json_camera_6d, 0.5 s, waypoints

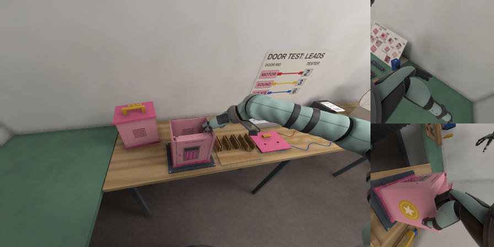R 105 20 531, -17 27 95, -97 14 -21, 19, tips 12 23 105, 21 55 105, 5 55 105. L -485 3 151, -60 -6 80, 56 -75 36, 81, tips 13 10 103, 18 -89 104, 3 -89 105. Base. Head -10 32. Camera 528, 3 -75 -67
{"right": {"position": [0.105, 0.020, 0.531], "rotation": [0.192, 0.952, -0.238, -0.967, 0.142, -0.212], "gripper": 0.019, "thumb": [0.012, 0.023, 0.105], "index": [0.021, 0.055, 0.105], "middle": [0.005, 0.055, 0.105]}, "left": {"position": [-0.485, 0.003, 0.151], "rotation": [-0.574, -0.662, -0.482, 0.557, -0.747, 0.363], "gripper": 0.081, "thumb": [0.013, 0.010, 0.103], "index": [0.018, -0.089, 0.104], "middle": [0.003, -0.089, 0.105]}, "base": [0.000, 0.000, 0.000], "head": [-0.174, 0.557]}

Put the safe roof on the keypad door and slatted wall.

{"right": {"position": [0.106, 0.009, 0.522], "rotation": [0.192, 0.952, -0.239, -0.967, 0.142, -0.212], "gripper": 0.026, "thumb": [0.013, 0.018, 0.105], "index": [0.020, 0.061, 0.105], "middle": [0.005, 0.061, 0.106]}, "left": {"position": [-0.485, 0.003, 0.151], "rotation": [-0.574, -0.661, -0.482, 0.557, -0.748, 0.362], "gripper": 0.081, "thumb": [0.013, 0.010, 0.103], "index": [0.018, -0.089, 0.104], "middle": [0.003, -0.089, 0.105]}, "base": [0.000, 0.000, 0.000], "head": [-0.174, 0.557]}
